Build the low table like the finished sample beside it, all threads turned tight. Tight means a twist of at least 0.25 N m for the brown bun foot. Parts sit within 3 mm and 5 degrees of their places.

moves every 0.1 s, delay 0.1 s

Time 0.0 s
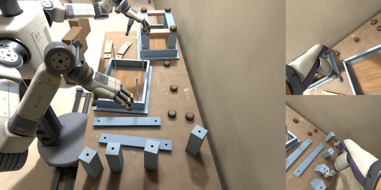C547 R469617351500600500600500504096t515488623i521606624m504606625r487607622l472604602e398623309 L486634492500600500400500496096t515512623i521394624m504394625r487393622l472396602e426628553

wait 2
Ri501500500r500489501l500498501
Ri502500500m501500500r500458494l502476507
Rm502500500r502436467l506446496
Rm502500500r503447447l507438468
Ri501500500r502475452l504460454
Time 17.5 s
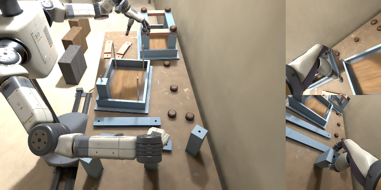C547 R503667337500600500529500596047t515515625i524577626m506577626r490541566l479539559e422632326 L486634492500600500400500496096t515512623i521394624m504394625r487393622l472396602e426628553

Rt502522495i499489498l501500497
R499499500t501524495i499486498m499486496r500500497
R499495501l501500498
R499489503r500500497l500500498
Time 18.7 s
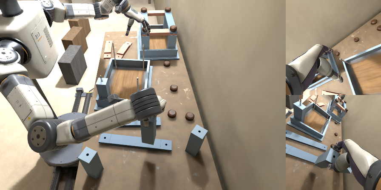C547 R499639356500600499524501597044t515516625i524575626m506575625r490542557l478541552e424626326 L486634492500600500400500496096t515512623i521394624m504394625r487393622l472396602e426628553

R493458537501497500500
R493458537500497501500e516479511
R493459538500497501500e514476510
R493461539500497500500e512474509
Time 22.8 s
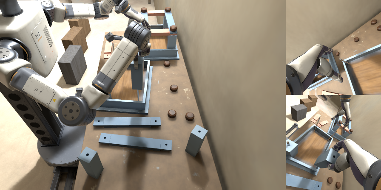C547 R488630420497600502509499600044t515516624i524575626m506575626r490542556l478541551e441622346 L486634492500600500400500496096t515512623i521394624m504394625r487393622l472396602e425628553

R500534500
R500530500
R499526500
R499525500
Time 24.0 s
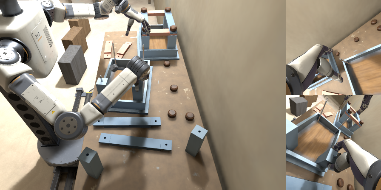C547 R488663420498600501509499600044t516516625i524575626m506575626r490543556l478541551e433639342 L486634492500600500400500496096t515512623i521394624m504394625r487393622l472396602e425628553

hold
hold
R500503500t501513498i499494499m500494499 L499496503
Rt500499500i500499500m500499500 L498491508
R499502500t500498500i500502500m500502500 L496487515
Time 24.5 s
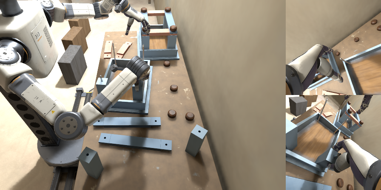C547 R488663420499600501509499600045t515515624i524576626m506576626r490543556l478541551e433639342 L486632493500600500400500496096t515512623i521394624m504394625r487393622l472396602e425628553

R499501500t500496500i500504500m500504500 L493486523e487486519
R500496500t500492500i500510500m500510500r500499502l500499501 L491486532e477481529
R499487500t500493500r500498506l501497503 L488488538
R499476499499501500500t500497500i500505500m500505500r500499504l501498505 L486493543
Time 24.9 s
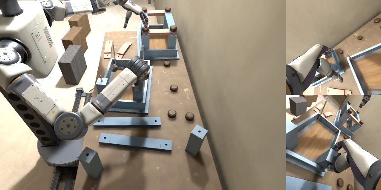C547 R488662420498600501509499600058t515509625i524582626m506582626r490542557l478541551e433639342 L483627504500600500400500496096t515512623i521394624m504394625r487393622l472396602e420623561

R498468497499502500500r500499503 L486498544
R496461491500503500500r500499505l500500502 L487500545
R493460484500503500500t500501500l500501503 L487500544
R488465474500504500500r500500504 L488500539
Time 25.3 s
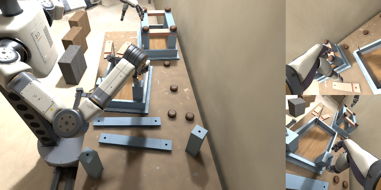C547 R486648417499600500513500599062t515508625i524585626m506585626r490540563l479539556e434633341 L477626523500600500400500496096t515512623i521394624m504394625r487393622l472396602e405620572

R484475467500504500500r500500502l500500503 L490499532
R481485460500504500500 L493499523
R480493457500504501500 L496500515
R479497455499504501500 L498500507
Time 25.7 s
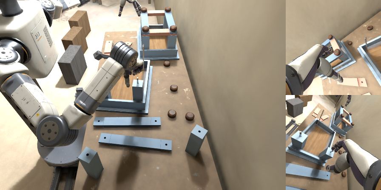C547 R479638402499600501519500598062t515508625i524585626m506585626r490540566l478539559e428629330 L473626536500600500400500496096t515512623i521394624m504394625r487393622l472396602e391617579

R478500453499504501500e461489465
R477500454500504500500e456488466
R477500454500505500500e453488469 L500500500
R478500454500504500500e453483473
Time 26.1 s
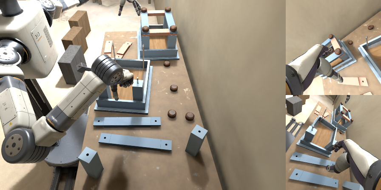C547 R469637382499600500525500597062t515508625i524585626m506585626r490540566l478539559e411625316 L473626537500600500400500496096t515512623i521394624m504394625r487393622l472396602e389617579

R478500453500504500500
R478500454499504500500
R478500453499504501500
R478500454500504501500
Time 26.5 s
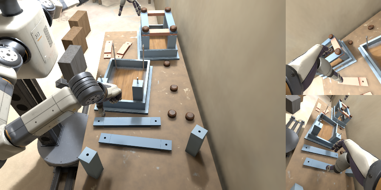C547 R460638362500600500531500595062t515508625i524585626m506585626r490540566l478539559e389615305 L473626537500600500400500496096t515512623i521394624m504394625r487393622l472396602e389616579

R478502454500504500500
R479508457500504500500e455452501
R480514459500505500500
R483522463500504500500
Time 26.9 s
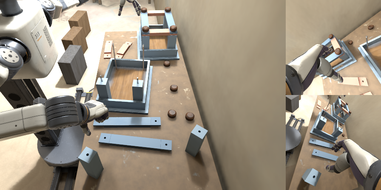C547 R451640343499600500537500593062t515508625i524585626m506585626r490540566l478539559e368594302 L472626537500600500400500496096t515512623i521394624m504394625r487393622l472396602e389616579

R485529466499504500500
R488530474499503500500
R491528481500503500500
R494521489
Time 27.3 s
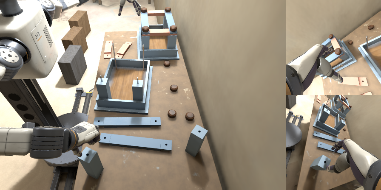C547 R445652330499600500542500591062t515508625i524585626m506585626r490540566l478539559e359586304 L472626537500600500400500496096t515512623i521394624m504394625r487393622l472396602e389616579

R497513495
R499506498499500500500
hold
hold
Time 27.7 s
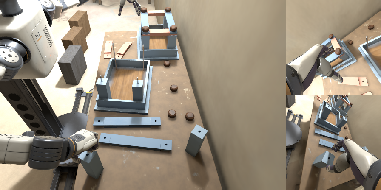C547 R443657328500600500543501590062t515508625i524585626m506585626r490540566l478539559e359586304 L473626537500600500400500496096t515512623i521394624m504394625r487393622l472396602e389616579

hold
R500503500
R500506500
R500511500
R501515499
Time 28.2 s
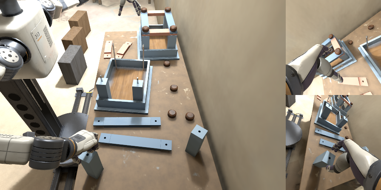C547 R443658328499600499543501590062t515508625i524585626m506585626r490540566l478539559e359586304 L473626537500600500400500496096t515512623i521394624m504394625r487393622l472396602e389616579

R500517499
R500517500
R500513500
R500508500
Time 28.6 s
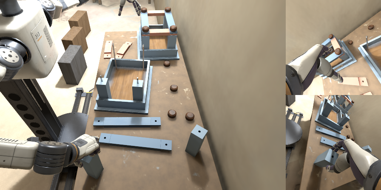C547 R443665328499600500543501590062t515508625i524585626m506585626r490540566l478539559e361588303 L473626537500600500400500496096t515512623i521394624m504394625r487393622l472396602e389616579

R500504500
hold
hold
hold
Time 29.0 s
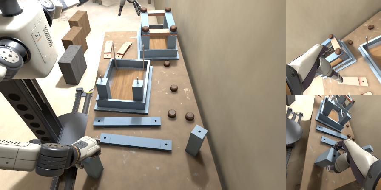C547 R443667328500600499543501590062t515508625i524585626m506585626r490540566l478539559e361588303 L473626537500600500400500496096t515512623i521394624m504394625r487393622l472396602e389616579

Rt500512500i500490500m500488500
hold
Rt500511500i500489500m500488500
Rt500501500i500499500m500498499
Rt501511498i499496499m500495498r500501498l501500499
Rt501520496i499493498m500492496r500500497l501500497
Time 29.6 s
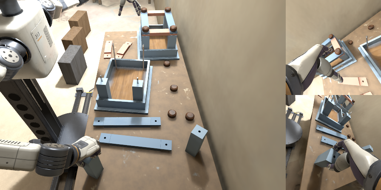C547 R443667328500600500543501590047t515515625i524577626m506576626r490540566l478539559e361588303 L473626537500600500400500496096t515512623i521394624m504394625r487393622l472396602e389616579

R500498500t501523495i499491498m500490497
R500493501t501524495i499487498m499486496r500500497
R501485505t501523495r500500497l501500498
R503477510l501501498
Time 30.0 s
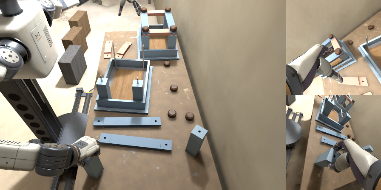C547 R443666328499600499543501590045t515517624i524577625m506577625r491540563l479539556e361588303 L473626537500600500400500496096t515512623i521394624m504394625r487393622l472396602e389616579

R506469517500499500500r499500497l500501498
R508463524501498500500m500487497l500500498
R509460529501498500500r500501497l500500498
R510459533500497500500
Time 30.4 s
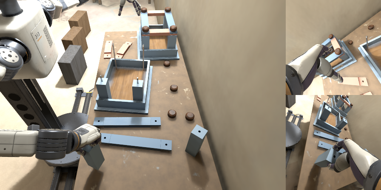C547 R446654334500600500541500591044t515517624i523576626m506576625r490540559l479540554e360587304 L473626537500600500400500496096t515512623i521394624m504394625r487393622l472396602e389616579

R511460535500497500500
R511460535500497500500r499501499l500501499
R511460534500497500500
R511459534501497500500
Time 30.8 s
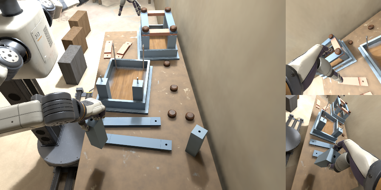C547 R450637349500600499537501593044t515517624i524576626m506576626r490541557l479540552e367593302 L473626537500600500400500496096t515512623i521394624m504394625r487393622l472396602e389616579

R511459535501497500500r500501499l500501499
R511460535500498500500
R512463536500498500500
R512468539500497500500
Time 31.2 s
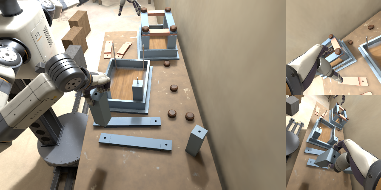C547 R455619364500600500534500594044t515517624i524576626m506576626r490542556l478542551e390613305 L473626537500600500400500496096t515512623i521394624m504394625r487393622l472396602e389616579

R512475542500497500500
R513483545500497500500
R514491548500497500500
R515497550500497500500
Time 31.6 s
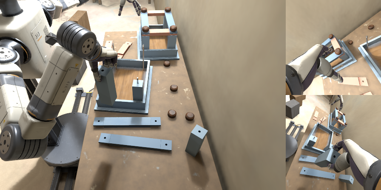C547 R460608381500600500530500595044t515517624i524576626m506576626r490542556l478542551e415617316 L473626537500600500400500496096t515512623i521394624m504394625r487393622l472396602e389616579

R516499551501497500500
R516500552501497500500
R515500551500497500500
R515499551500497499500
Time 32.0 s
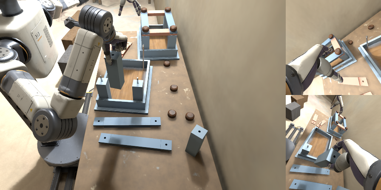C547 R467608403499600500525500597044t515517624i524576626m506576626r490542556l478542551e432616331 L473626537500600500400500496096t515512623i521394624m504394625r487393622l472396602e389616579

R515499551501498499500
R515499551501498500500
R516499551500497500500
R516500551500497499500
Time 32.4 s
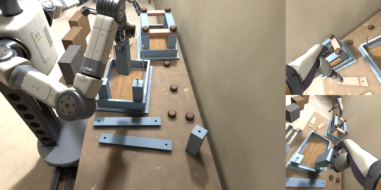C547 R474608425499600500522500598044t515517624i524576626m506576626r490542556l478542551e444614348 L473626537500600500400500496096t515512623i521394624m504394625r487393622l472396602e389616579

R515500552501497499500
R515499552501497499500
R516499551500497500500e511485542
R516499551500497500500
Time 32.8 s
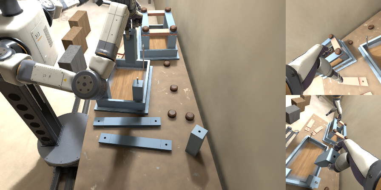C547 R480608448500600500517500599044t515517624i524576626m506576626r490542556l478542551e451610366 L473626537500600500400500496096t515512623i521394624m504394625r487393622l472396602e389616579

R516499551501498499500
R516499551501498499500
R516499550501497499500
R515501549500497499500e496479546
